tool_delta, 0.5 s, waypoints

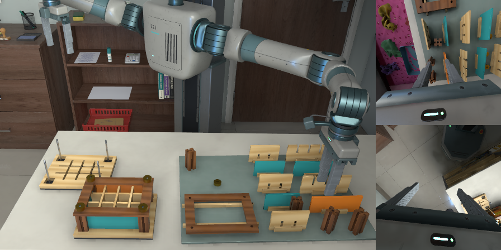R -508 491 1388, 0 100 0, 77 0 -63, 128. L 390 655 756, -1 100 1, -4 -1 100, 46. Base. Camera 801, 1 52 85, 100 -1 0

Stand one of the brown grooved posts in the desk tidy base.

R500500500 L399457530501499455500 B500500500
